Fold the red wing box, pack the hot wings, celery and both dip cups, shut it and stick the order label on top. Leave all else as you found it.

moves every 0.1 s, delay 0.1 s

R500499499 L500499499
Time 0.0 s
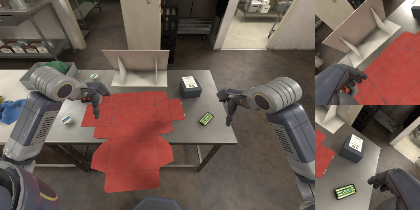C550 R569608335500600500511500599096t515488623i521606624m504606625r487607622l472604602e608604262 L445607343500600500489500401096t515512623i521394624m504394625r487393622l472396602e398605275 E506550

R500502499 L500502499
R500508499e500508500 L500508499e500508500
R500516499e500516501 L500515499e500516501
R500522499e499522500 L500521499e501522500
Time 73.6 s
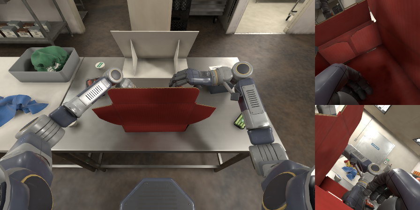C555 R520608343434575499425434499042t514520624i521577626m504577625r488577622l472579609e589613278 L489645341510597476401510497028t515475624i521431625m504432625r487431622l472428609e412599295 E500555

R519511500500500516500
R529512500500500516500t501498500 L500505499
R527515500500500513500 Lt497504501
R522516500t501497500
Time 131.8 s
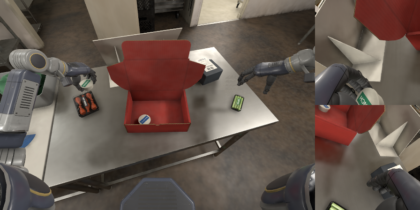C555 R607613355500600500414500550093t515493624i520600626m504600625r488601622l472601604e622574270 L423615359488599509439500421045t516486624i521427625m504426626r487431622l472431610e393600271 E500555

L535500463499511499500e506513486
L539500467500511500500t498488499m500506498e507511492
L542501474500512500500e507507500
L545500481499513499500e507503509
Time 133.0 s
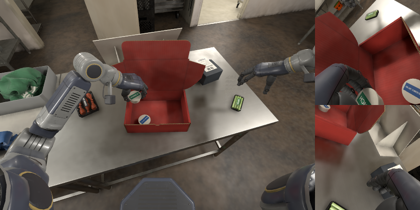C555 R607613355500600500414500550093t515493624i520600626m504600625r488601622l472601604e621574270 L480616343495599512406500466045t515487625i521428625m504426625r487431622l472431610e406603285 E500555

L517499502501505500500
hold
L498499499500500499500
hold
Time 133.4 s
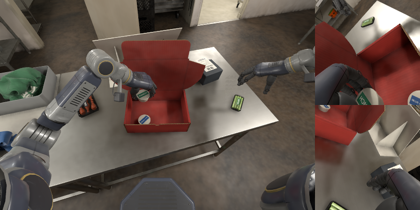C555 R607613355500600500414500550093t515493624i520600626m504600625r488601622l472601604e621574270 L487615344496599513404500472045t515487625i521428625m504426625r487431622l472431610e409600291 E500555

L499500499
hold
hold
L499510499
L499521499
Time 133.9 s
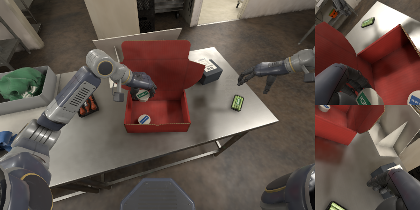C555 R607613355500600500414500550093t515493624i520600626m504600625r488601622l472601604e621574270 L487616344496599513404500472045t515487625i521428625m504426625r487431622l472431610e409601290 E500555

L499530498
L499535499
L499536499
L499534499e503512485
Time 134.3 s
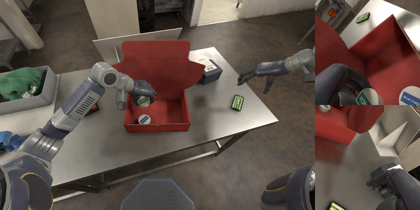C555 R607613355500600500414500550093t515493624i520600626m504600625r488601622l472601604e621574270 L487630344496599513404500472045t515487625i521428625m504426625r487431622l472431610e411609283 E500555

L499526499e502508489
L500519499e502507492
L499514499t500488499i499506499m500507498
L499510499
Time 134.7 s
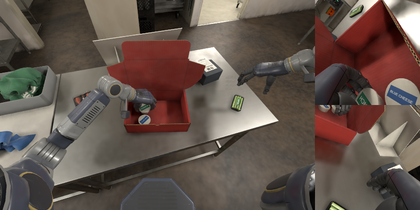C555 R607614355500600500414500550093t515493624i520600626m504600625r488601622l472601604e621574270 L487641344496599513404500472045t515487625i521428625m504426625r487431622l472431610e412612280 E500555

hold
hold
hold
L499500499t500494499i500503499m500503499r500501500
Lt499500500i500501500m500501500r500500501
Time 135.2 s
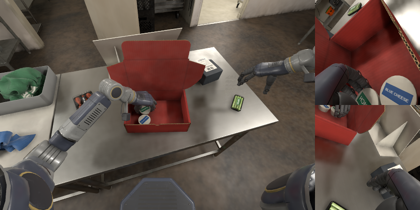C555 R607613355500600500414500550093t515493624i520600626m504600625r488601622l472601604e621574270 L487644344496599513404500472045t515487625i521427625m504427625r487431622l472431610e412613279 E500555

Lt500501500i500498500m500498500r500498500l500498500
Lt500502500i500497500m500497500r500497500l500497500
Lt500503500i500496500m500496500r500496499l500495500
Lt500507500i500490500m500490500r500488500l500488500
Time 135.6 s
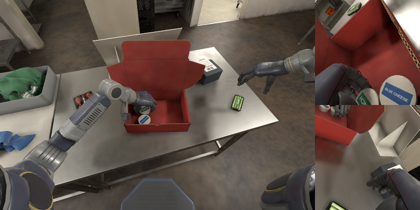C555 R607613355500600500414500550093t515493624i520600626m504600625r488601622l472601604e621574270 L486644344496599513404500472050t515489624i521425625m504424625r487429622l472429610e412613278 E500555

Lt500508500i500488500m500489500r500484500l500483500
Lt500503500l501487500
hold
Lt500498500l501497499
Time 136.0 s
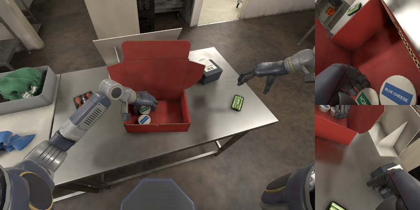C555 R607613355500600500414500550093t515493624i520600626m504600625r488601622l472601604e621574270 L486644344496599513404500472068t515496624i521413625m504413625r487414622l472412610e412613278 E500555

hold
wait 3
L500498499
L500496499
L499489499
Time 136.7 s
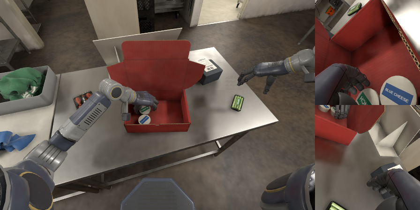C555 R607613355500600500414500550093t515493624i520600626m504600625r488601622l472601604e621574270 L487643344496599513404500472066t515494624i521413625m504413625r487413622l473411609e412612279 E500555

L499478499
L499465499
L499456499
L499451499e494476524
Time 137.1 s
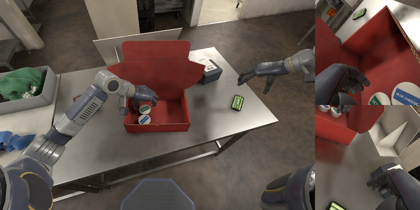C555 R607613355500600500414500550093t515493624i520600626m504600625r488601622l472601604e621574270 L487629344496599513404500472066t515494624i521413625m504413625r487413622l473411609e410607285 E500555

L499451499e494474525
L500463499e497480519
L500483499
hold
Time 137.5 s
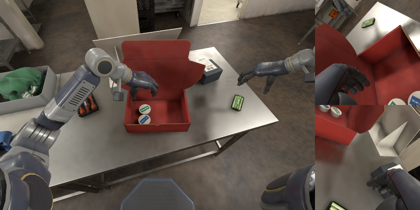C555 R607613355500600500414500550093t515493624i520600626m504600625r488601622l472601604e621574270 L487613344496599513404500472066t515494624i521413625m504413625r487413622l473411609e409600292 E500555

hold
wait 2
L498500500
hold
hold
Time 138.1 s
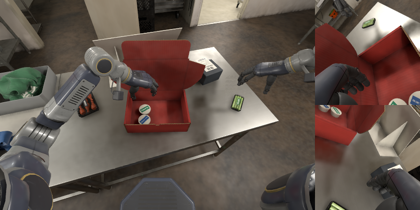C555 R607613355500600500414500550093t515493624i520600626m504600625r488601622l472601604e621574270 L486614344496599513404500472066t515494624i521413625m504413625r487413622l473411609e409599292 E500555

L499500499
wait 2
Lt500501500i500498500m500499500
Lt500511500i500486497m500492499r500496499
Lt500526495i500476493m500480496r500487498l499491497
Lt498534488i500467487m500470491r500473493l498481490
Lt500530484i500471485m500465484r500465486l497473483
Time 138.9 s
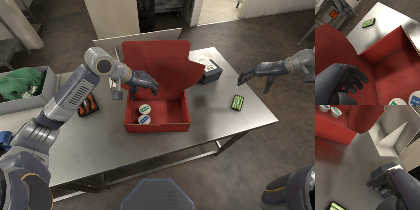C555 R607613355500600500414500550093t515493624i520600626m504600625r488601622l472601604e621574270 L486614344496599513404500472088t515505624i521400623m504405624r487408621l473410609e409599292 E500555

Lt499518487i500481488l498474481
Lt500508492i500491493l497479481
Lt501503496r500492494
hold
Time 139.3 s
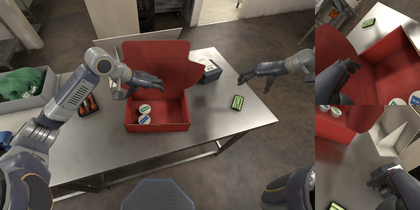C555 R607613355500600500414500550093t515493624i520600626m504600625r488601622l472601604e621574270 L486614344496599513404500472096t514535608i521371607m504370609r487374608l470378587e409599292 E500555

L492500497500499500500t501501499
L480500492499498500500
L467500488498497499500
L456500485498496499500
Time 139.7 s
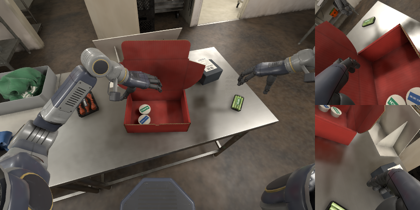C555 R606613355500600500414500550093t515493624i520600626m504600625r488601622l472601604e621574269 L482614343496599512404500471096t515536607i521370607m504370608r487369604l469376584e406600289 E500555

L451501484498495499500
L449501485498495499500e483506466
L448500490497495499500e485502470
L448500496497495499500e488500476
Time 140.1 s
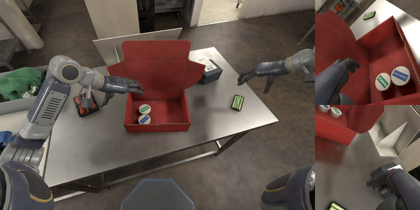C555 R607613355500600500414500550093t515493624i520600626m504600625r488601622l472601604e622574270 L462614337497600510407501464096t515536607i521370607m504370608r487369604l469376584e399605274 E500555

L448501504497495500500e490496484
L449501511497495500500e490491493
L451500517497495499500e490488501
L453499522498495499500e490485507
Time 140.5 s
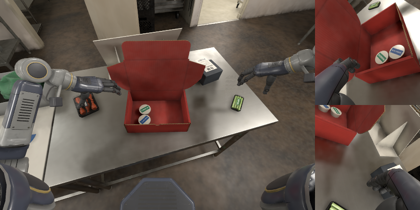C555 R607614355500600500414500550093t515493624i520600626m504600625r488601622l472601604e622574270 L436615339499600504410501456096t515536607i521370607m504370608r487369604l469376584e393603266 E500555

L454499525498496499500
L455500526498496500500
L461507522499496500500
L472519515499497500500
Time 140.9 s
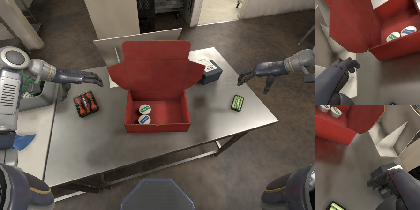C555 R607614355500600500414500550093t515493624i520600626m504600625r488601622l472601604e622574270 L418615349500600501413500451096t515536607i521370607m504370608r487369604l469376584e391597270 E500555

L483527508500498500500
L494529503
L499523500
Le500502498
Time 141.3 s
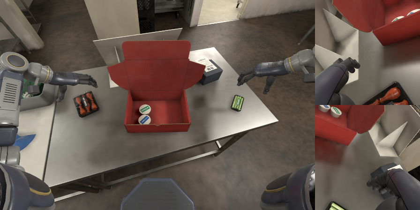C555 R607614355500600500414500550093t515493624i520600626m504600625r488601622l472601604e622574270 L410626354501600500414501448096t515536607i521370607m504370608r487369604l469376584e392598271 E500555

L500501499
hold
hold
hold
hold
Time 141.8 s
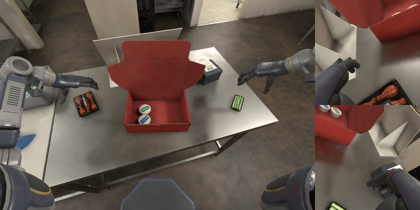C555 R607613355500600500414500550093t515493624i520600626m504600625r488601622l472601604e622574270 L410628354500600500414500448096t515536607i521370607m504370608r487369604l469376584e392599270 E500555

L501499499
hold
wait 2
L499508500500499500500t500495505i500505505m500505505r500505505l502505505
L498517501
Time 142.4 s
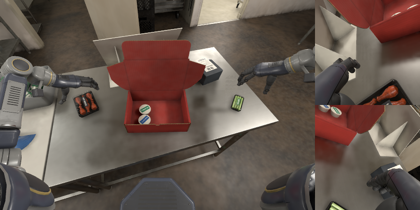C555 R607613355500600500414500550093t515493624i520600626m504600625r488601622l472601604e622574270 L410628354500600500414500448096t515536607i521370607m504370608r487369604l469376584e392599270 E500555

L499523501500499500500i500505504m500506504l502505505
L499525501t500497503i500506505m500506505r500505504l501506505
L499522500t500497502i500506504m500506504r500505504l500506505
L500517499t500497502i500505504m500505504r500505504l500505504
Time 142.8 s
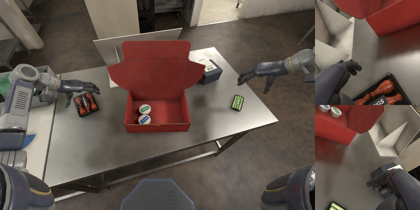C555 R607613355500600500414500550093t515493624i520600626m504600625r488601622l472601604e622574270 L410638355500600500415500447096t515531612i521376612m504376614r487375610l472384594e394602270 E500555

L500511499t500497502i500506504m500506504r500505504l499507505
L500507499t500497502m500505503r500505504l499508505
Lt500496502i500505503m500505503r500506504
Lt500496502i500505503m500505503r500506504l500505503
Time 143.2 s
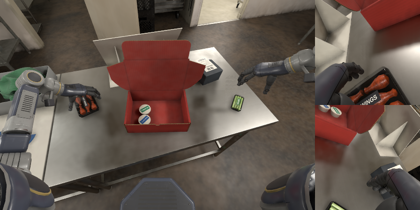C555 R607613355500600500414500550093t515493624i520600626m504600625r488601622l472601604e622574270 L410644355500600500415500447096t515527615i521384618m504384620r487382615l472399604e396604269 E500555

Lt500495503i500504503m500505503r500506503l500505503
Lt500495503i500504503m500505503r500506503l500505502
Lt500495503i500505503m500505503r500506503l500501500
Lt500496502i500506503m500505502l500498499
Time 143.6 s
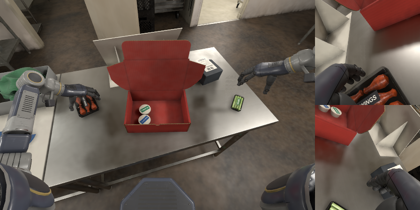C555 R607613355500600500414500550093t515493624i520600626m504600625r488601622l472601604e622574270 L410644355500600500415500447096t515520619i521389621m504390623r487390620l472405607e396604269 E500555

Lt500495503i500506503m500505502r500504502l500497499
Lt500495503i500505502m500505501r500505501
Lt500495503i500504502m500505501l500492496
Lt500494502i500503501m500505500r500504500
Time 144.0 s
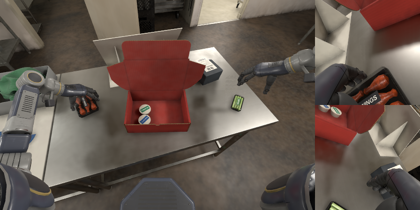C555 R607613355500600500414500550093t515493624i520600626m504600625r488601622l472601604e622574270 L410644355500600500415500447096t515516622i521395625m504396625r487396622l472401605e396604269 E500555

Lt500498501i500498500m500504500r500504500
Lm500504499r500504500
Lm500505500r500504500
Lt500496501m500499500r500502500l500501500
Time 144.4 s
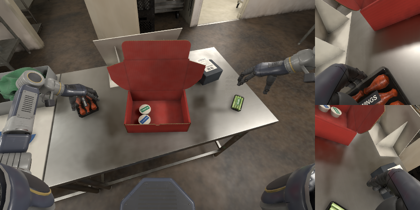C555 R607613355500600500414500550093t515493624i520600626m504600625r488601622l472601604e622574270 L410643355500600500415500447096t515515622i521394624m504401625r488400622l472395602e396604269 E500555

Lt500488503i500504501m500501500
Lt500479505i500508503m500504501r500501500l500502501
Lt500476505i500511503m500507500r500503500l499502501
Lt500479504m500509501r500505501l499502501
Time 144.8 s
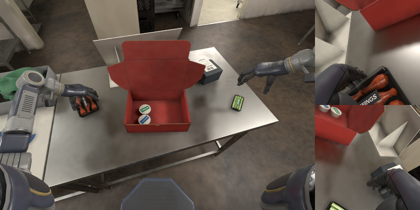C555 R607613355500600500414500550093t515493624i520600626m504600625r488601622l472601604e622574270 L410643355500600500415500447096t515511623i521396625m504400625r487400622l473399604e396604269 E500555

Lt500475504i500515504m500514500l499502501
Ll499503501
Lt499475504
hold
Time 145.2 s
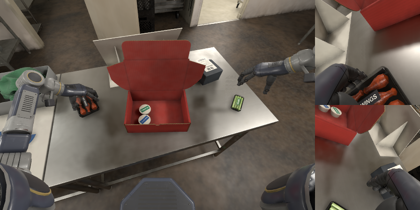C555 R607613355500600500414500550093t515493624i520600626m504600625r488601622l472601604e622574270 L410643355500600500415500447096t515511623i521396625m504401626r487401622l473406607e396604269 E500555

Lm501512499l500498499
L499501499
L499499499
L499487499
L499473499e492489503
L500461499e489484505
